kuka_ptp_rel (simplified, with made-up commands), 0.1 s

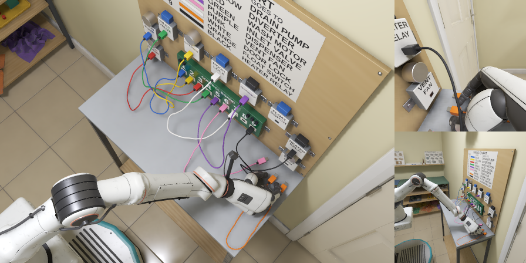R joints 24 47 92 64 -25 24, 792 -365 19, 71 2 -70, 0 -100 -2, 14, tips 22 41 177, 22 92 178, 8 62 106, -14 57 94, -30 55 84. Torso joints 493. Base. Camera 362 -459 1368, 27 27 -92, 69 -72 -1

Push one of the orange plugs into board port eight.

PTP_REL {A1 0.03, A2 0.02, A3 -0.09, A4 0.06, A5 0.06, A6 -0.13}
GRIP(8.3)
SET_thumb({thumb_x 0.2, thumb_y 1.6, thumb_z 0.0})
